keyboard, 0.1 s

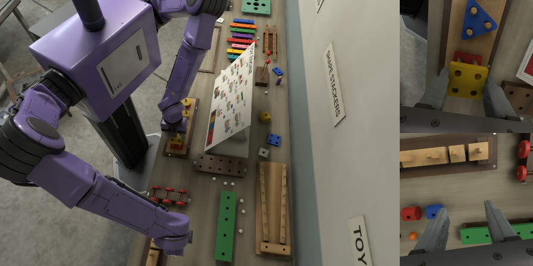R -60 798 79, 0 100 0, 6 0 100, 56. L -89 864 475, 0 100 0, 99 0 -15, 51. Base. Camera 950, 1 87 50, 100 -1 0

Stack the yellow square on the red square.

L> f2 x10
